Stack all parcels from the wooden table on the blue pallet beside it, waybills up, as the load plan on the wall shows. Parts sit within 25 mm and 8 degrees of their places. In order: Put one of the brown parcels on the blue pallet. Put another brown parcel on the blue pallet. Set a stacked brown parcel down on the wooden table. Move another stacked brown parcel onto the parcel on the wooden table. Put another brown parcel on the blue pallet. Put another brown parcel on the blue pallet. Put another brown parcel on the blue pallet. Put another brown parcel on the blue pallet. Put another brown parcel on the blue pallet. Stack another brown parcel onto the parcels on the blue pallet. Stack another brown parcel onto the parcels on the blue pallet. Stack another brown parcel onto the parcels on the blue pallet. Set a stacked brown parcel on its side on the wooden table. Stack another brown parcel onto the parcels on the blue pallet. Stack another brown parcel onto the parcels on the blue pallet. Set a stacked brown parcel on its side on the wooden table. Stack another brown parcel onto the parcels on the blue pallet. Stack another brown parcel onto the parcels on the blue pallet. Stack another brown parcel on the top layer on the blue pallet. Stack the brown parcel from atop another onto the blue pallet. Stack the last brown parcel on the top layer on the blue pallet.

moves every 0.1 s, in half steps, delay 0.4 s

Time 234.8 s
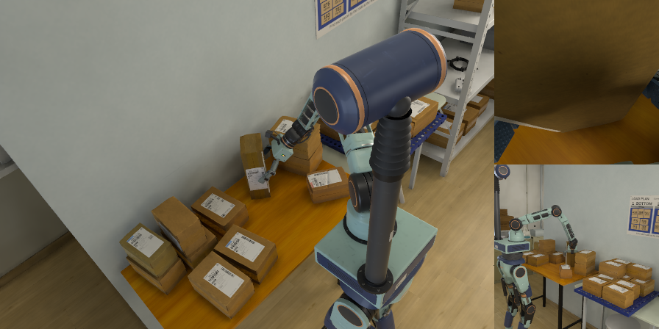C543 R463791545429570495494500600132e540669507

R522436501
R513422501
R504408500
R498398499
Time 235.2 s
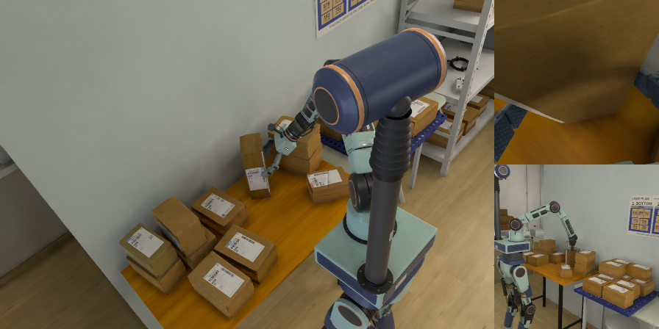C543 R468781544430571496494499600132e542660503

R498392499
R497390496498500499500e488438443
R492394489498502499500e486442439
R473424462496506495500
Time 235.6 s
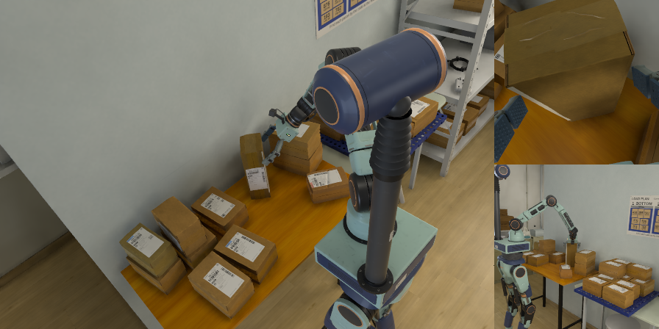C543 R470762545430571496494499600132e543648496

R456458436494514490505
R445494418496518486500
R444520411495518484500
R448534409494518485500
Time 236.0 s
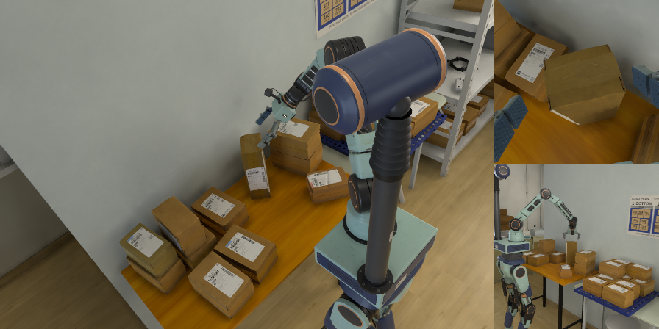C543 R469739543431572497496500600132e541633483

R454534410494518485500
R462532405494516485500
R465530402496516486500
R469532400496516486500
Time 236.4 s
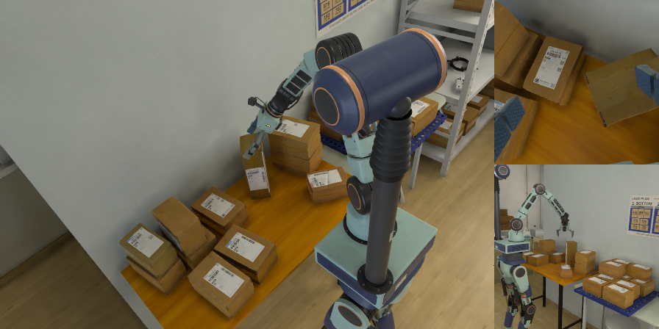C543 R457739524439579503510504599137e535624469

R472530399494516485500
R475530401493516487500
R477528402495516488500
R482528401495514488500
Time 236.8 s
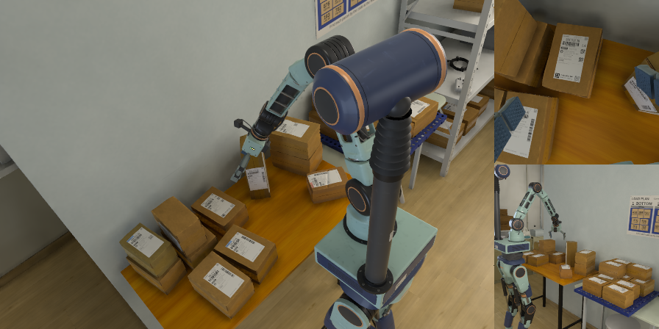C543 R448747500449586509525505597137e526620457

R483528399495514488500e452502427
R484528397495514488500e452506422
R485528395495514488500e456508415
R490528391496516486500e460512411
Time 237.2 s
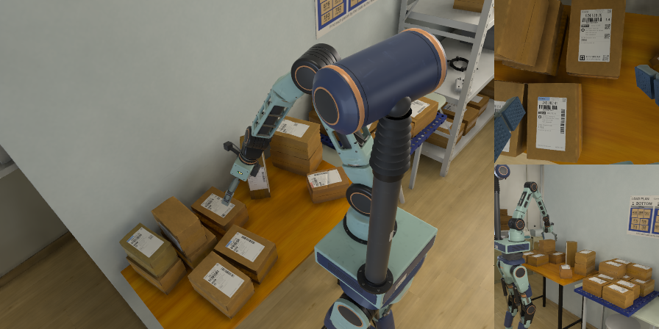C543 R444753481458590511536506593137e519619448

R494528389496516486500e467516408
R496526392495514488500e473518405
R499526392494514490500
R499526387494514490500
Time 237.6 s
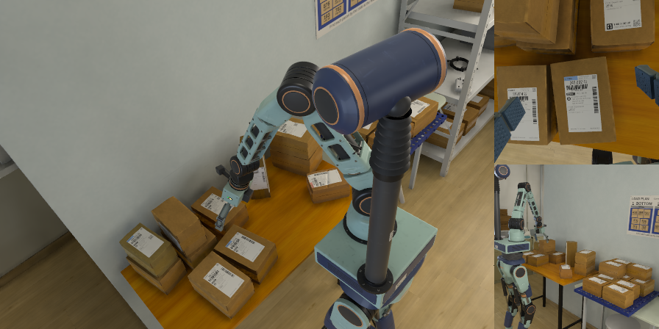C543 R441759459467594512547505588137e509620431

R502524391497512489500
R503530396497512489500
R503536405496512491500
R502540432497508494500
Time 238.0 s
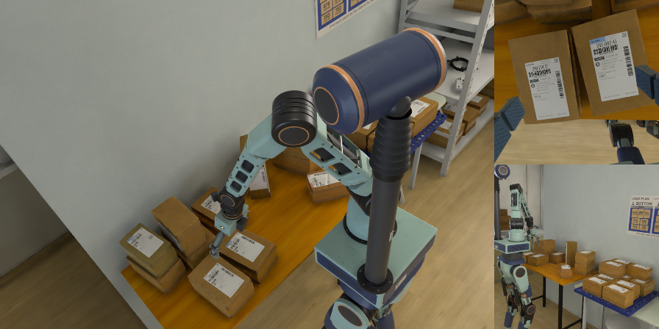C543 R440765435477597512557503582137e503624410

R501538462
R502528485498500499500
R500510496
R500500500497500501500
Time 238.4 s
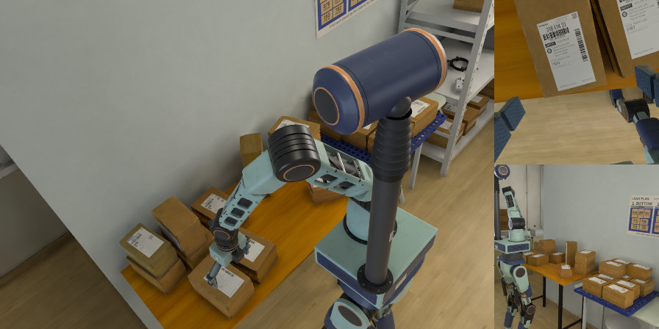C543 R441772414486598512564500576137e500631392

hold
hold
R488512509499500502500
R475524520496500503500
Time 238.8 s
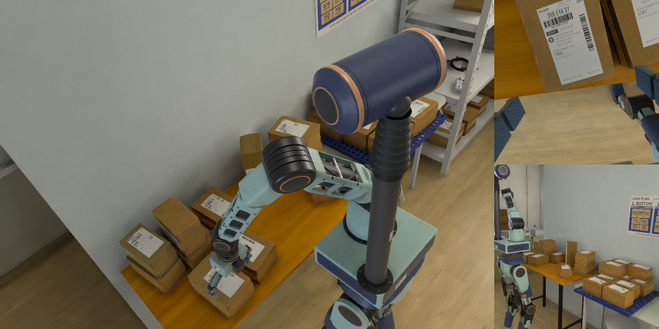C543 R441777410487598512565500576137e497635388

R460538535494500503500
R450544541492500507500
R455548539492500507500
R464546530494500506500
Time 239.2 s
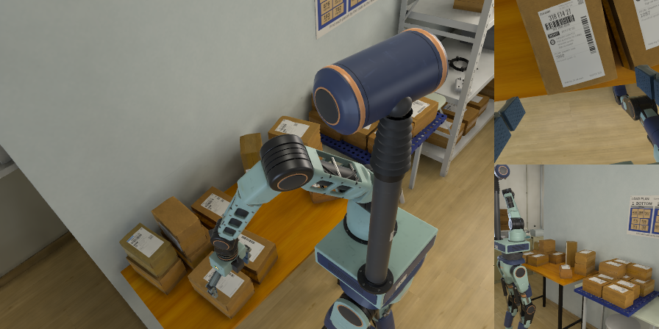C543 R438779413486598510565502576137e494636392

R478544519497500505500
R489540508
R496532500
R496524495
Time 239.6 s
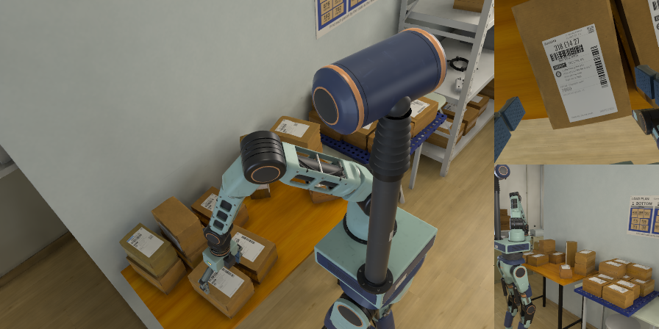C543 R429788420482598505565508575137e484641403

R494514494501500498500
R498508495502500497500
R498504495505500496500
R497506496507500495500
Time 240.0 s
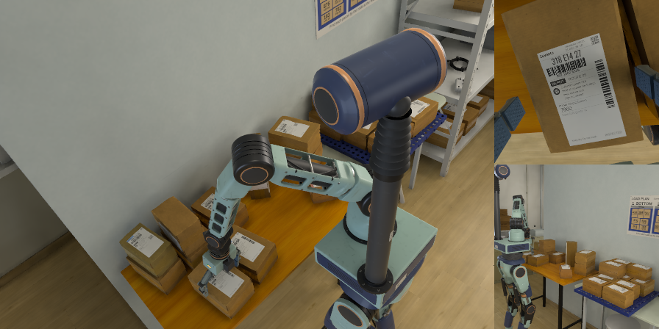C543 R427796421481598505565509575137e477648409

R498506499507500495500
R498508499506500497500
R498514499504500497500
R500518500
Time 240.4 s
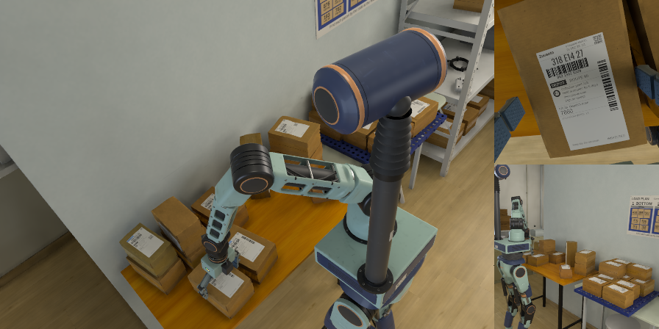C543 R427798421484598507565505576138e476651404

R500514500
hold
hold
R500500500500500500488
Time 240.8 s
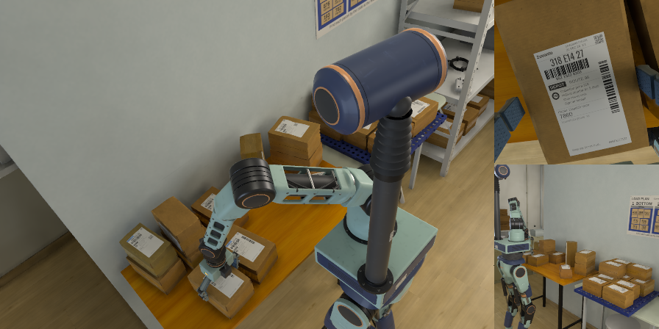C543 R426801421487599511565500576138e476655397

hold
hold
hold
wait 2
R498500499
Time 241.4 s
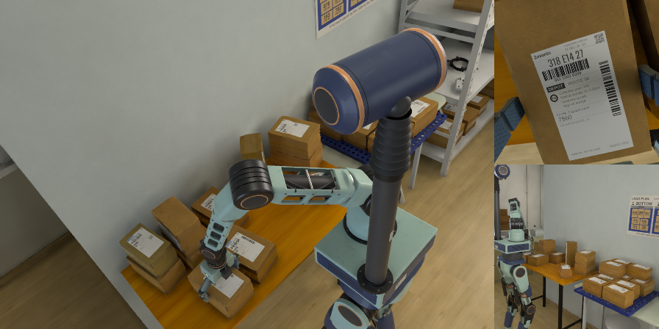C543 R427802421487599511565500576137e475656397

hold
R498500499500500500494
hold
hold
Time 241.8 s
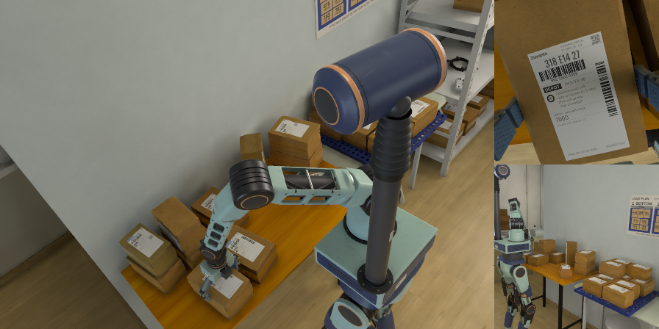C543 R427802421487599511565500576129e475656397

hold
R500482500
R500460500
R500432500
R501408498e547444483
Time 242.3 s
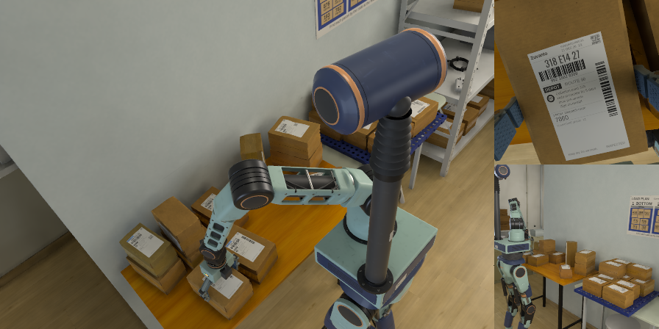C543 R426802421487599511565500576129e475656397

R500394500e556440481
R500392500e560440488
R502390501e562442491
R502386501e562446496
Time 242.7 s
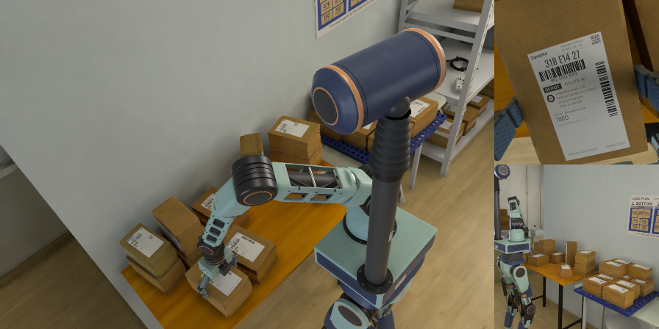C543 R426794421487599511565500576129e479650396

R500386500e562450500
R499386502e561454507
R504388509e559456513
R511392518500504500500
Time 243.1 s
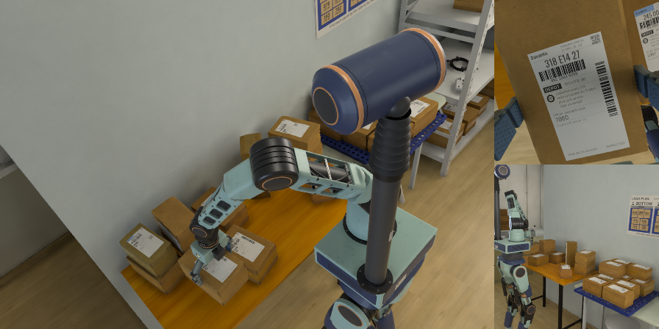C543 R427768421487599511565500576129e495634394

R521400532499508502500
R532410550501512503500
R544428568502516501500
R553450578501520498500
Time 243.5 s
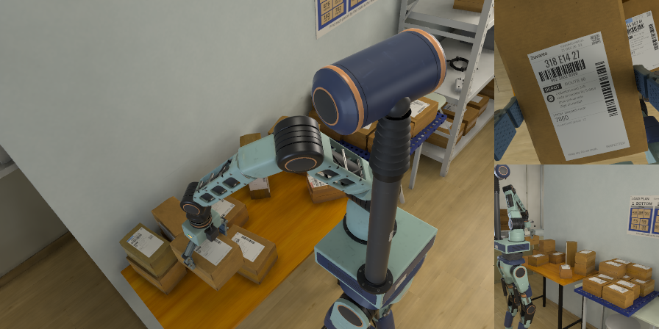C543 R427747421487599511565500576129e505627395

R555470586500522500500
R558484588500524500500
R559494591501524498500e522490526
R559498591501524498500e516492520
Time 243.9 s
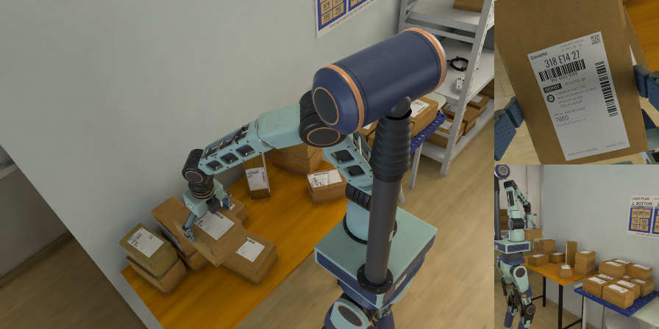C543 R434728432487598512572500570129e518618403

R561498592501526498500
R561498592502526501500
R559498591502524501500
R560498589501524498500
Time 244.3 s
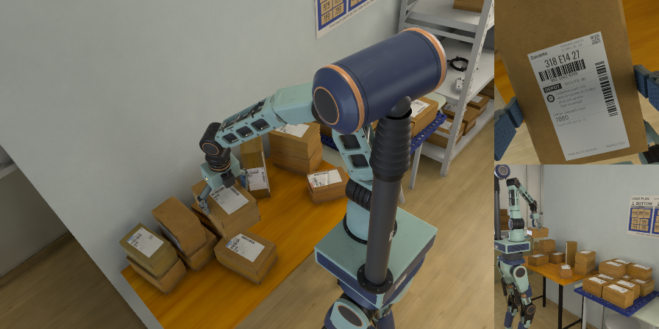C543 R446724451490599514583501556129e525614411

R559498591501526498500
R557498590502526501500
R559496591503526499500e476506510
R561496592503526499500
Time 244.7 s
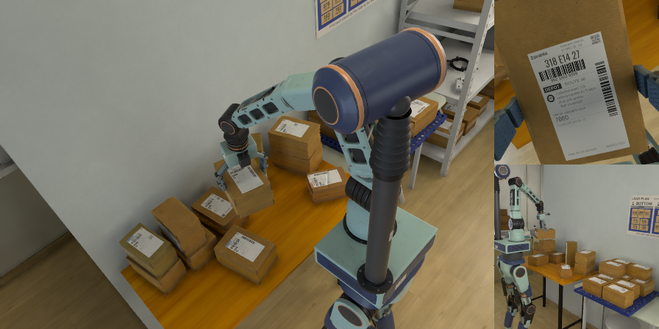C543 R460725471493599515592501539129e528613417

R558498592503526499500
R561498592503526499500
R560498589503526499500
R560496589503528499500
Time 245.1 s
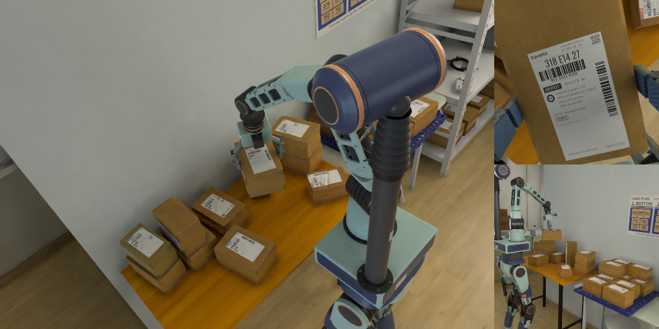C543 R473725491496599516598500520129e525613420

R557496590503526499500
R559498591503526499500e457528552
R561498592502526501500e460530558
R559496591503526499500
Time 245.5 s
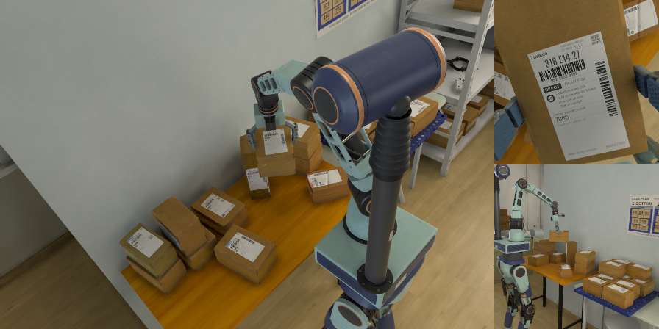C543 R487725511500599516600500500129e516616427

R560496589503526499500
R560496589503526499500
R563496593504524500500
R561496592504524500500
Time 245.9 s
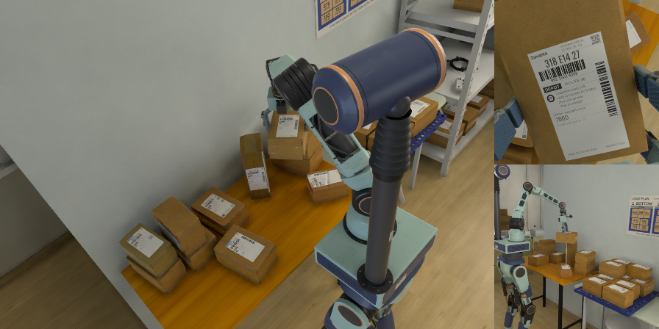C543 R501726534503599515597500477129e505624444

R560496589503524499500
R560496589503524499500
R559498591503524499500e514556581
R560500589503524499500
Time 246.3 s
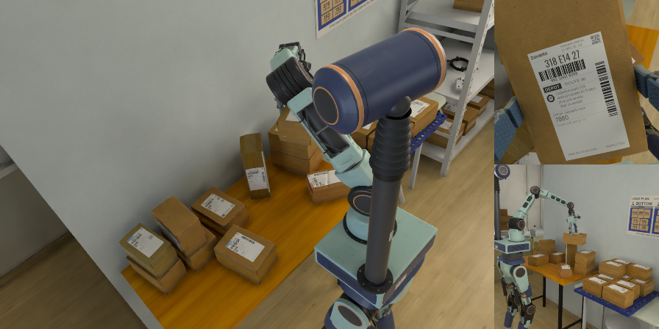C543 R513726551506599514592500461129e504631457

R558506588503522499500
R560512589504522500500
R552528582504520500500
R544540568504516500500
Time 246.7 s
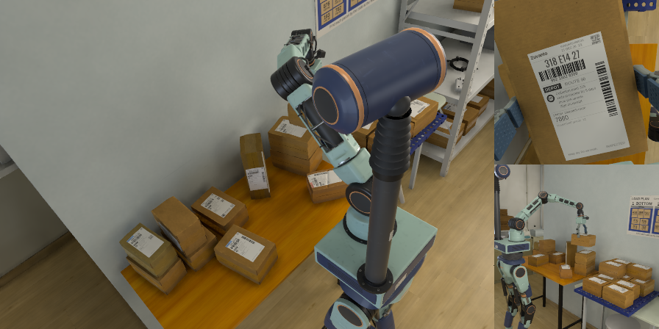C543 R526726571509599512583499444129e506642477

R525544542503510499500
R509534517
R498514503
R498500499
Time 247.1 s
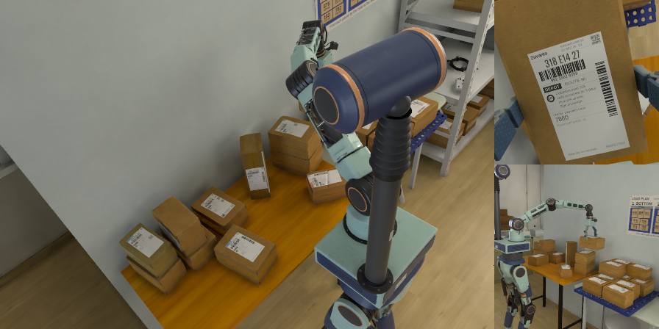C543 R539731590512599511572499431129e517658496

hold
hold
hold
hold
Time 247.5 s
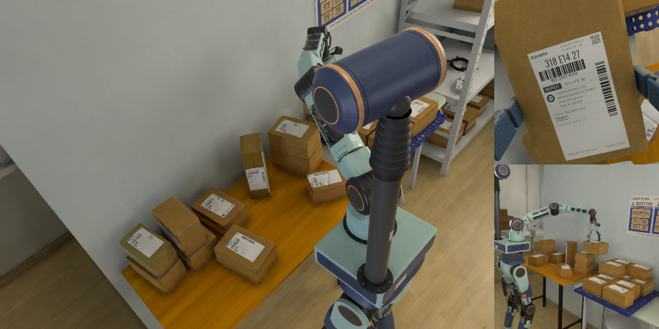C543 R543739596512599511569500427129e522665501

R498494499
hold
R498494499503500499500
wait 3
B500499500
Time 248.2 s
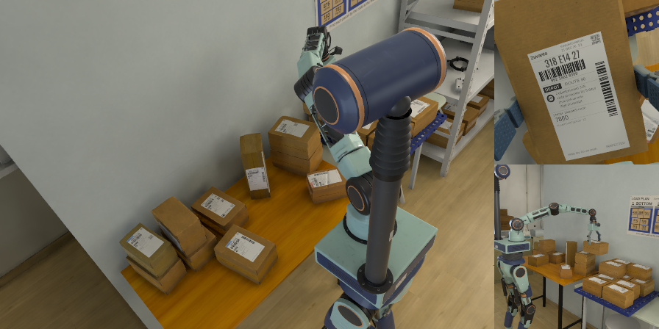C543 R543739596512599511569500427129e522665501

R501496498 B500497500
B500494500
B500490500
B500487500
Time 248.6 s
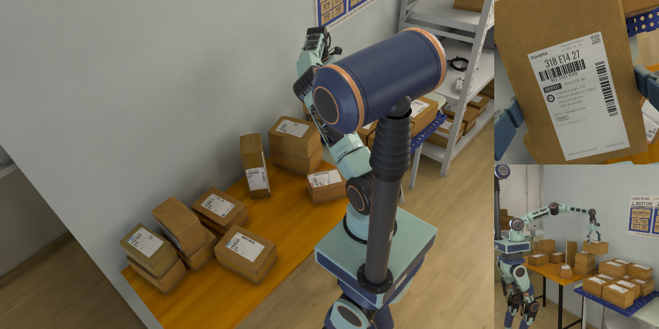C543 R543739596512599512569500427129e521665501

B500484500
B500480501
B500477501
B500475500
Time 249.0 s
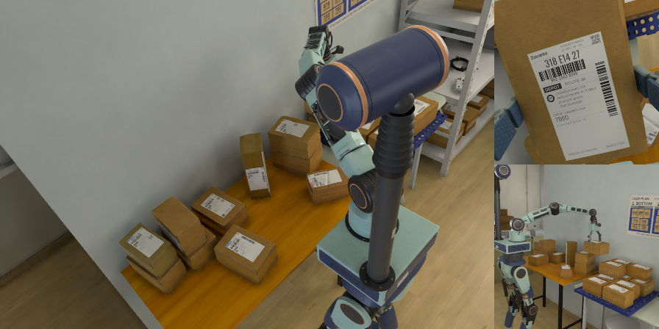C543 R545739598512599512569500427129e523665502

B500473500
B500471501
B500469501
B500467500
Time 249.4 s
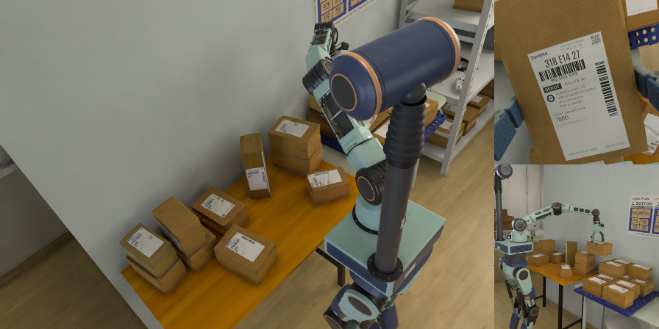C543 R551739604512599512569500428129e529665508

B500465500
B500463501
B500462501
B500462501
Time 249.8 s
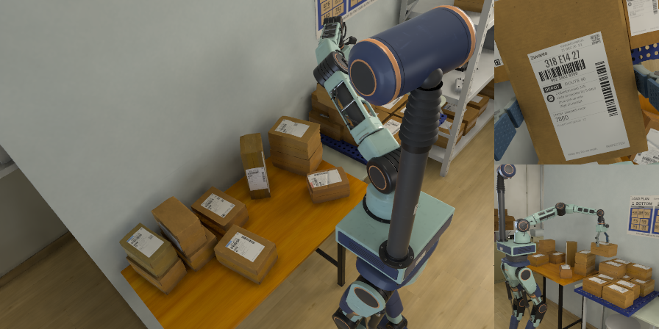C543 R561739613512599512569500428129e538665517

B499462500
B499462500
B500462501
B500461501
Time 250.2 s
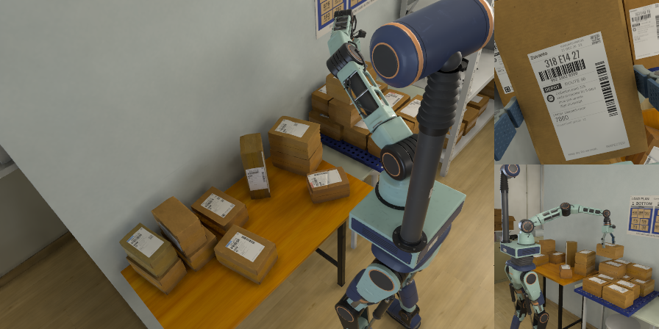C543 R572739624512599512569500428129e550665528

B500462501
B500463500
B500465500
B500467501
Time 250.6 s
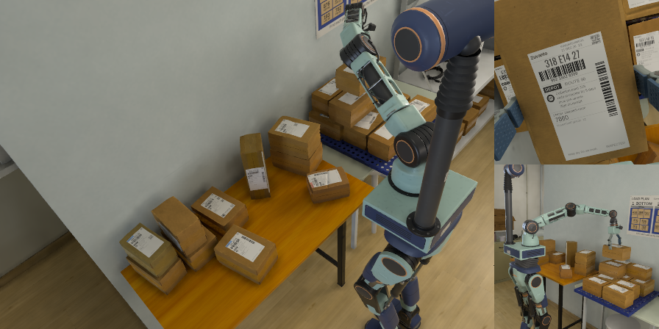C543 R584739636512599512569500428129e562665539

B500469501
B500471500
B500473500
B500476501
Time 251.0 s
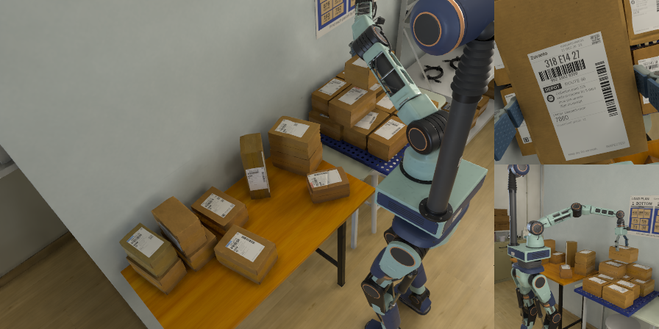C543 R596739647512599512569500428129e574665550

B500478501
B500481500
B500484500
B500488500
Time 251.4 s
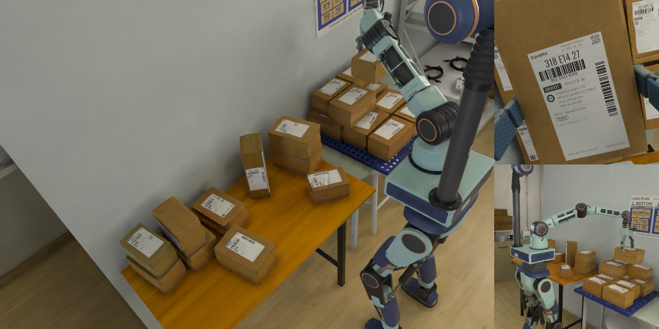C543 R605739655512599512569500428129e583665559

B500491500
B500493500
hold
hold
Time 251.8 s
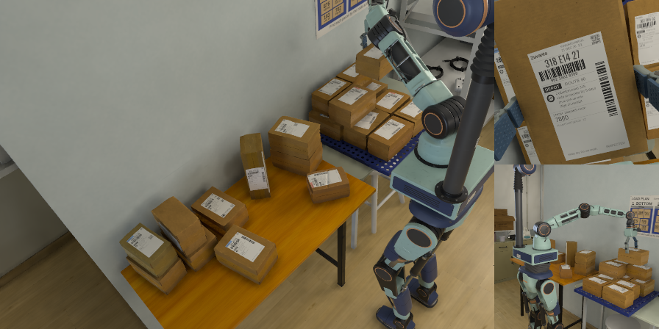C543 R611739661512599512570500428129e590665566

hold
hold
hold
R503512499
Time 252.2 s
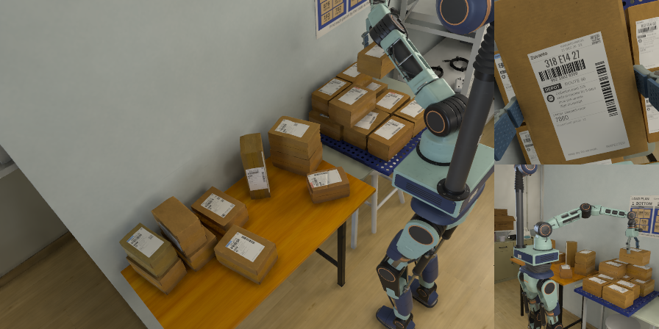C543 R612739663512599512570500428129e591665567

R507532500
R510552499500502500500
R510560499
R505564499
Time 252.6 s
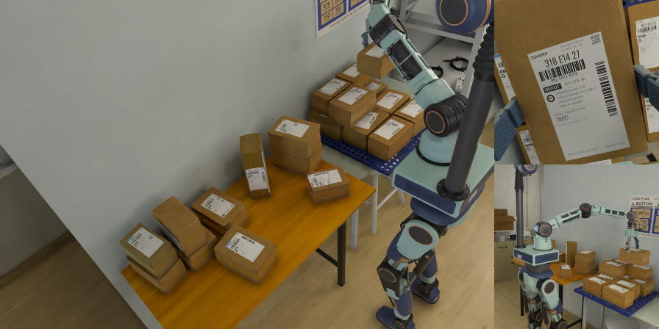C543 R612740662512599512570500428129e591665567

R500560500
R496564500
R495564497
R493566496
